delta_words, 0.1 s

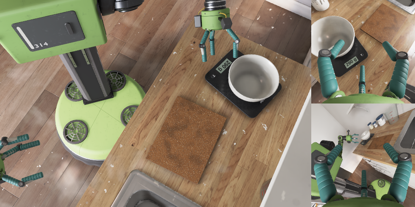R -286 750 156, 95 7 32, 31 13 -94, 102. L 193 869 476, 11 63 -77, -81 -39 -44, 97. Camera 996, 0 94 35, 100 0 0

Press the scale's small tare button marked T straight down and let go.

R right 0 open 1 L left 1 up 13 away 5 tipaway 0 open 4
